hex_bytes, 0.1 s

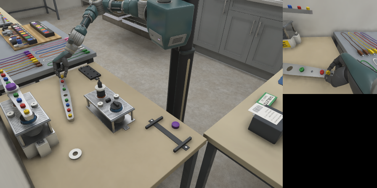R -445 615 989, 10 87 -49, -98 1 -19, 4, tips 16 33 125, 16 60 125, 6 44 68, -10 41 61, -22 40 55. Base. Camera 1458, -1 60 80, 100 1 0

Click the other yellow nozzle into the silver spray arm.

80D7C780180071B7FBFFF800800800800800800800800800800800800800800800800800800
